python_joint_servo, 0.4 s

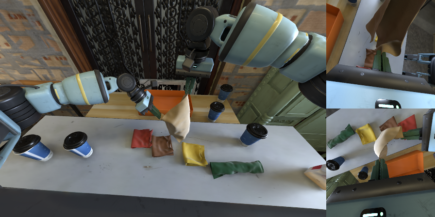R joints 123 20 -86 82 102 -100 -107, 518 -76 377, -1 1 -100, 17 99 1, 2. L joints 107 34 -95 91 120 -56 -39, 500 39 240, -12 -64 -76, -98 -3 18, 2. Torso joints 461. Base. Head 3 45. Camera 161 4 630, 71 4 -71, 5 -100 0
right.servo_j([2.146, 0.340, -1.499, 1.423, 1.779, -1.742, -1.864])
right.gripper.move(0.002)
left.servo_j([1.866, 0.596, -1.653, 1.595, 2.096, -0.982, -0.675])
left.gripper.move(0.002)
torso.move(0.461)
base.move(0.000, 0.000, 0.000)
head.move(0.054, 0.786)

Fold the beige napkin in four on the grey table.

right.servo_j([2.150, 0.362, -1.532, 1.468, 1.785, -1.703, -1.536])
right.gripper.move(0.005)
left.servo_j([1.977, 0.581, -1.697, 1.613, 2.034, -1.091, -0.590])
left.gripper.move(0.000)
